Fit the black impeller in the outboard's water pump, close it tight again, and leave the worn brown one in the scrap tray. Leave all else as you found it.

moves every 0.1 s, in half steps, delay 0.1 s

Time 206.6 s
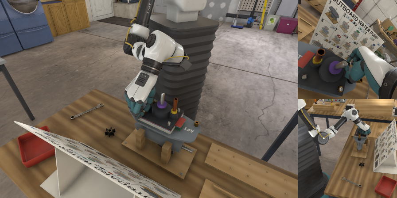C538 R495591351500600500452500412003t518533606i518559607m507544573r490540564l479539558e480565445

R500496500500386500500m500500497r500500497l501500497
R502496501500404500500t500508496i501493496m500500499r500500499l501500500
R502496501498444499500t499500500i499500500m500500502r500500502l500500502
R501498503498502499500t499497500i499503499m500500502r500500502l500500502
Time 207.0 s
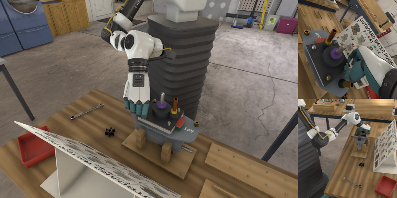C538 R495590351499600500509500400003t518533606i518559608m507543571r490540563l479540557e458553447

R501498503500558500500t499496500i499504500
R503498503501596498500i500503500
R506496502500612500500t500499500i500502500m500500501r500500501
R507496505499594502500t500505500i501495500m499500502r500500502l500500502
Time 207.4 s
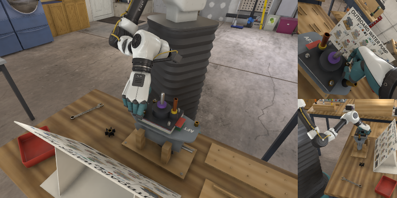C538 R494590351500600500461500408009t518529606i518562608m507543573r490540564l479540558e475564446

R506496502499558502500i500495500
R502496501499524502500i500495500
R499498502500504500500i500501500
R499498502500476500500t501503497i501495497m500500499r500501499l501500499
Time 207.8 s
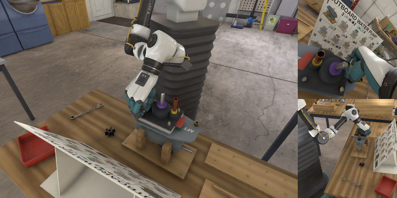C538 R495590351500600500439500421003t517533607i518559608m506543574r490540566l478539560e485567444

R500498500500436500500t501509495i502490494m500500497r500500497l501500497
R501496498500402500500t502513492i503485491
R502496501500388500500t501513493i503486492m500500497r500500497l501500497
R504494501500406500500t500507497i501493497m500500499r500501500l501500500
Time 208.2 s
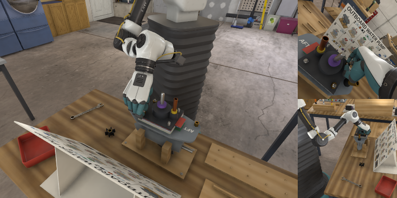C538 R495591351500600500486500401002t519534605i518558607m506543571r490540563l479540557e466559447

R504494501500444500500t499500500i500501500m500500502r500500502l500500502
Rt499497501i500503500m500500502r500500502l500500502
Rt499496500i500504499
hold
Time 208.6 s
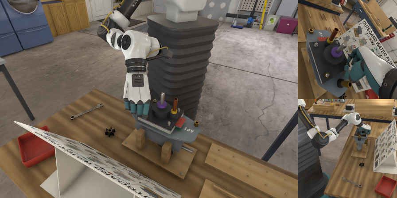C538 R495590351499600500511500401005t519532606i518561607m506543572r490540565l479540558e457552447

R502498501t499499500i499502500m500500501
Ri499502501r500500501l500500501
Rm500500501
Rm500500501r500500501
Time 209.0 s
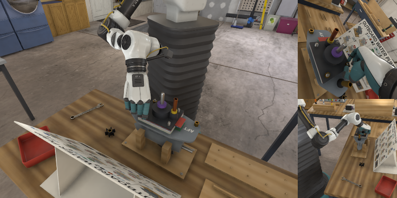C538 R495590351500600500511500401008t518531606i518563608m506543573r490540565l479540559e457552447

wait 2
R502498501500542500500
R501498503500582500500
R505498504498612499500
R505496504499608502500t500505501i501495500
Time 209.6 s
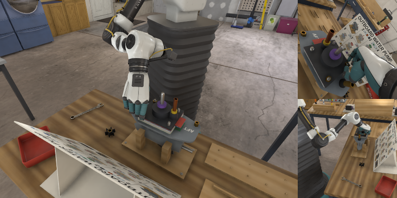C538 R495591351500600500479500402008t518531606i518564608m506543574r490540566l479540559e472562447

R506496502499578502500
R504496501499538502500t500504500i501495500
R499498502t500500498i500497498
R499498502500494500500t501505496i501492495m500500498r500501498l500500499
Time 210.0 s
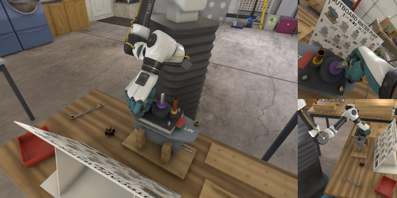C538 R495590351500600500439500421003t518534607i518560609m506543574r490540566l479540559e485567444

R499498502502458501500t501511493i502488492m500500497r500500497l500500497
R500496500500418500500t502514493i503487493m500500497r500500497
R500496500500392500500t501512494i502489494m500500497r500500497l501501498
R502496501500390500500t501510495i500491495
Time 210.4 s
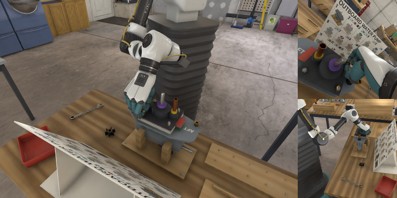C538 R495590351499600500468500405001t517534606i522558607m506543571r490540563l478540557e469561447

R502496501500422500500t501503499i497497498m500500501r500500501l500500501
R502496501501470498500t500498500i499502500
R502498501499532497500t500496500i500504500
R503498503500580500500
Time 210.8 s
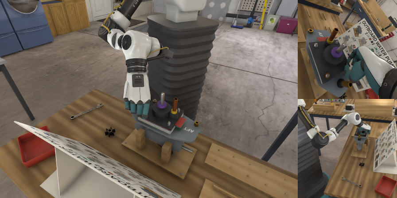C538 R495590351499600500510500400002t518534606i518559607m506543571r490540563l479540557e457552447

R505498504500608500500i500502500
R507496505500610500500t500504501i500496501m500500503r500500503l500499502
R506496502499576502500
R502496501499538502500i500495500
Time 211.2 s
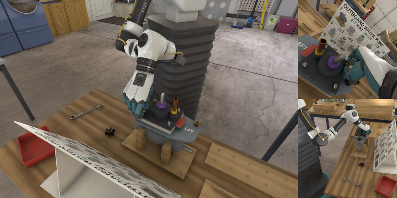C538 R495590351501600500447500415004t518532606i518560608m506543573r490540565l478539558e483566445

R499498502i500500499
R499498504500494500500t500504497i501494497m500500499r500500499
R499498502500458500500t501510494i502489494m500500497r500500497l501501498
R500496500499418502500t502514491i503485491
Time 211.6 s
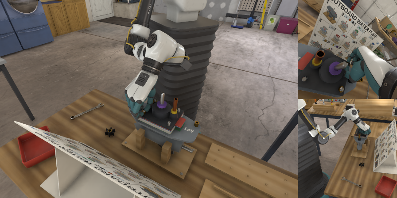C538 R495590351500600500442500419002t518534606i518559608m506543573r490540565l478539559e482566445

R500496500499392502500m500500497r500500497l501501497
R502494501500390500500t501511494i502489494
R500492500500422500500t499503499i500498499m500500501r500500501l500500501
R499492502499470497500t498497501i499503501
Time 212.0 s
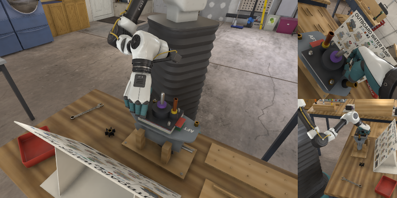C538 R495591351499600500495500400000t520535605i519556607m506543570r490540562l479540556e463557447

R499494502498532499500t498495501i499505500
R499496502500580500500t498495502i499504500
R503496503500608500500t500497501
R505496504500608500500t500505500i501495500m500500503r500500502l500499502
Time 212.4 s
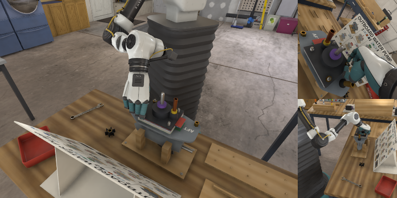C538 R494591351500600500478500402008t518530607i518561608m506543571r490540564l479540558e472562447

R507496505500576500500i501495500
R504496501499540502500i501495500
Rt500500499i500499499
R501498503500494500500t501503497i501494496m500501499r500500499l500500499
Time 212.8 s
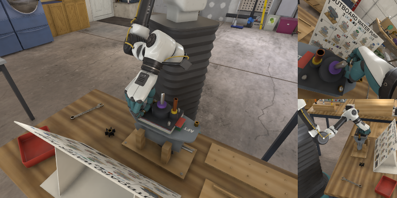C538 R495590351500600500439500421002t518534607i519559609m506543574r490540566l479539560e485567444

R501498503500456500500t501510494i502489493m500500497r500500497l501500497
R500498500500418500500t502514492i503485491m500500497
R501496498500392500500t501513493m500500497r500500497l501501497
R503496499500390500500t500511495i502488494m500500498
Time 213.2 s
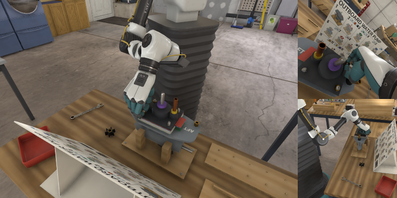C538 R495590351500600500468500405002t519534606i518558608m506543571r491540563l479539557e469561447

R502496501500422500500t500504498i501496498m500500501r500500501l500500501
R502496501500470500500t499499500i500501500
R504498501500534500500t499496500i500504500
R503498503500580500500
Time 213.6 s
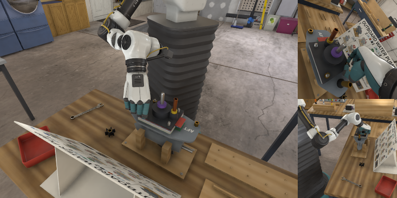C538 R495590351499600500510500400002t519534606i518558608m506543571r491540563l479539557e457552447

R505498504498608499500
R503496503500610500500t499505501i500495500m500500503r499500503l500500502
R506496502499578502500t499505501
R502496501501540503500t500504500i500499499m500500502r500500502
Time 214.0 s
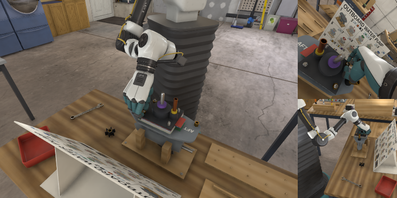C538 R495590351501600500447500415004t517533607i518560609m506543573r490540565l479539559e483566444

Rt501501498i501496497
R499498504500494500500t501506495i502490494m500500497r500500498l500500498
R499496502500456500500t501509494i502488494r500500497
R500496500500418500500t501507497i502492496m500500497r500500497l501500497
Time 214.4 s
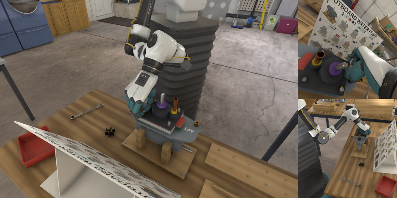C538 R495590351500600500440500420003t518533606i518559608m507543574r490540566l479539559e485567444

R500496500500392500500t501509496i502490495m500500497r500500497
R502496501498390499500t501508496i502492496
R502496501498424499500t500503499i500497499m500500501r500500501l500500501
R504496501499464497500t500498500i499501500
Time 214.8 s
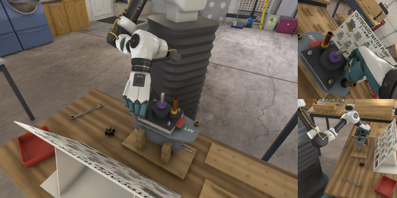C538 R495590351499600500502500400002t518534606i519558608m507543569r490540562l479539556e458553447

Rt500496501i499504500l499500501
Rt500496501
Rt500498500
Ri500502500m500500501r500500501l501500501
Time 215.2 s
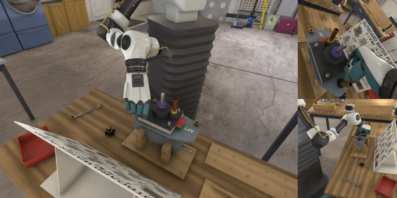C538 R495590351500600500511500401008t518530607i518562608m507543571r490540564l478539557e456551447

Rm500500502r500500502
Rl501500502
Rm500500502
Rl500500501
Rt499500500
R502496501499522502500
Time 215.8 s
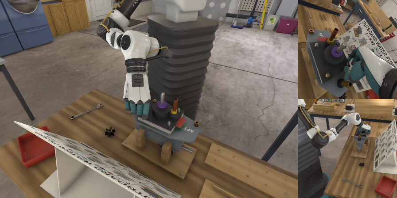C538 R495590351500600500511500401008t518530606i518563608m507543574r490540566l479539559e456551447

R502496501499562502500
R503498503500596500500
R505498504500612500500
R505498504502594501500t500505500i500495500
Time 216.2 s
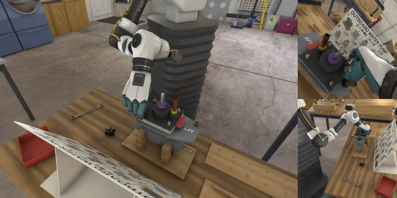C538 R495590351501600500461500408008t517530606i518563608m507543574r490540566l479539559e475564446

R505498504501558503500
R501498503501524503500i500495500
R499498502499504502500t500501500i500500499
R499498502500476500500t501502498i501494497m500500499l500500499
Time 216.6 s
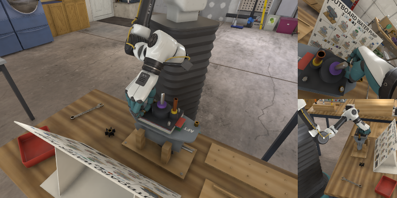C538 R495590351500600500439500421003t517533607i518560608m507543574r490540566l479539559e486567444

R499498502500436500500t501509495i502489494m500500497r500500497l500500497
R500496500500402500500t502513493i503486492l501500497
R500496500500386500500t501514493m500500497r500500497
R502496501500404500500t500507496i501493496m500500499r499500500
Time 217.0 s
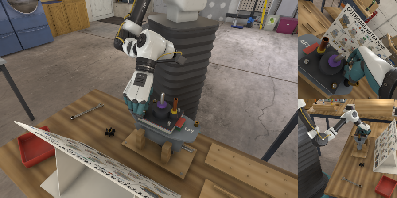C538 R495590351499600500477500403003t519533606i518559608m507543571r490540563l479539557e473563447

R502496501500444500500t499500500i500500499m500500502r500500502l499500501
R504498501501502498500t499497501i500502500m500500502
R503498503498558499500t499496500i500503500l500500501
R505498504498596499500
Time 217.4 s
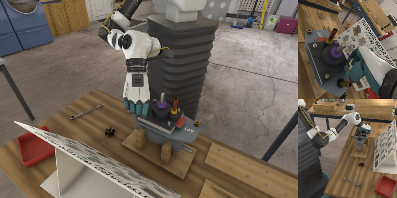C538 R495590351500600500496500400006t518531606i518561608m507543572r490540564l478539557e462556447

R505496504500612500500t500499500
R506496502500596500500t499504501i500495500m499500502r500501502l500500502
R504496501499558502500
Rt499504500i500498500
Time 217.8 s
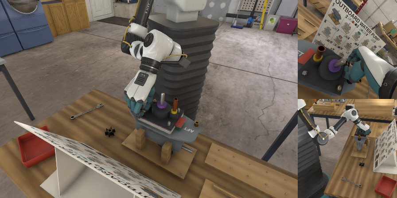C538 R495590351500600500440500420003t517533607i518559608m506543574r490540566l478539559e484567444

Rt500503500i500501500
R499498502502476501500t501501498i501496498
R500498500502436501500t501507496i502490495m500500498r500500497l501500498
R500496500500402500500t502512493i503486492m500500497
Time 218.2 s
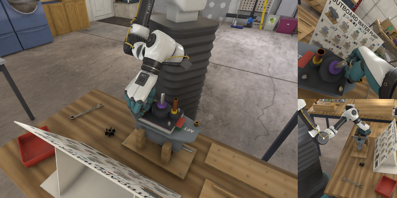C538 R495590351499600500452500412002t518534606i519558608m506543574r490541566l479539559e480565445

R500496500498388499500t501514493i502486492m501500497r500500497l501501497
R502496501498406499500t500508496i501493496m500500499r499500500l500500499
R504496501501444498500t499500500i499500500m500500502r500500502l500500502
R504496501501500498500t500497501i499502500l500500502
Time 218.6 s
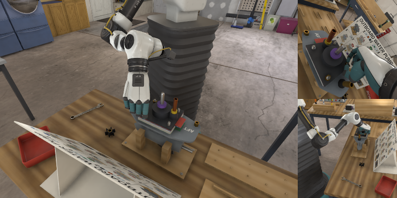C538 R495590351500600500509500400002t518534606i519558608m506543572r490540564l479539557e458552447

R501496503500558500500t500495501i500504500
R503498503500598500500
R505498504500614500500t500500499i499504500
R505496504500594500500t500506499i500495500m500500501l500500501
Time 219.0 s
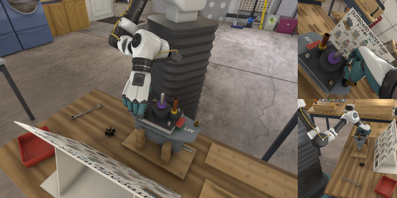C538 R495590351501600500461500408008t518530607i518562608m506543573r491541565l479540559e475564446

R506496502499558502500i500495500
Rt499504500i500495500
Rt499499500i500498499
R499498502500476500500t500504497i501494496m500501499r500500499l500500499
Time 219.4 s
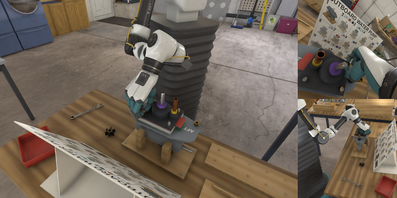C538 R495590351500600500439500421003t517533607i518559609m506543574r491541565l479540559e485567444

R499498502500436500500t501510494i502488493m500500497r499500497l500500497
R500498500500402500500t502514492i503485491m500500497
R500498500500386500500i503486492m500500497r500500497l501501497
R502496501500404500500t501508496i501493496m500500499r500500499l501500500
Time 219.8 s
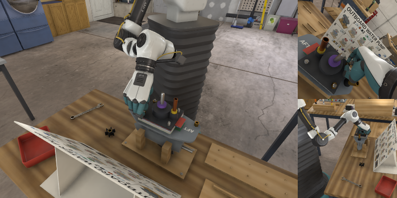C538 R495590351500600500486500401002t517534606i519558608m506543571r490540562l479540556e466558447

R502496501500444500500t500499500i499500500m500500502r500500502l500500502
R504496501498502499500t500497500i500503500r500500502l500500502
R503498503498558499500t500495501i500504500l500500501
R505498504498596499500t500497501
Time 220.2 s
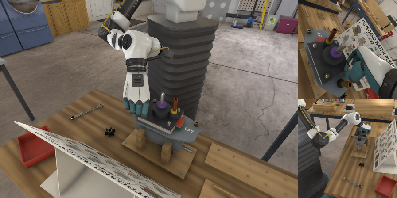C538 R495590351500600500496500400006t518531606i518561608m506543572r490541564l479540558e462556447

R505496504500612500500t500499500i500503500m500500501r500500501l500499501
R506496502500594500500t500505500i500495500m500500502r500500502l500499502
R504496501502558501500i500495500
Ri500495500
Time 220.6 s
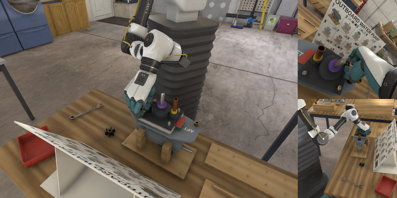C538 R495590351500600500441500420003t518533606i518560608m506543574r490540566l478539560e484566444

Ri500501500
R499498504499476502500t500504497i501495497m500500499r500500499l501500499
R499498502499436502500t501510494i502489494m500500497r500500497l501500497
R500498500500402500500t501514492i503485491
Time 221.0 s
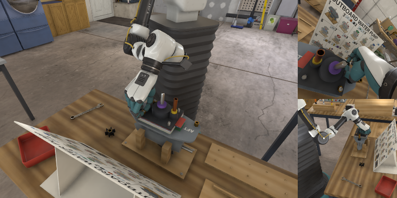C538 R495590351499600500452500412003t518534606i518559608m506543573r490540565l479539559e480565445

R501496498500386500500i503486492m500500497r500500497l501500497
R502496501499406497500t500507496i501493496m500500499r500500499l501500500
R502496501498444499500t499500500i500501500m500500502r500500502l500500502
Rt500497501i500502500m500500502r500500502l500500502
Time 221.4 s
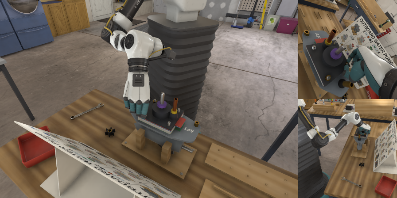C538 R495590351500600500509500400002t519534606i518559608m506543571r490540563l479539557e457552447

R504496501500496500500t500496500i500503500
Rt500497500
Rt500500499
Rt499501500i499502500m500500501r500500501l500500501
Rt499500500
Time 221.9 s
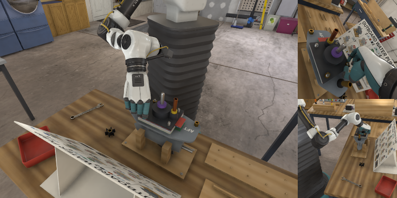C538 R495590351500600500510500401007t518531606i518562608m506543573r490540564l479539558e456552447

R502498501m500500501r500500501
Rr500500501
Rm500500501
R502498501500506500500
R501498503500540500500
R501498503500580500500
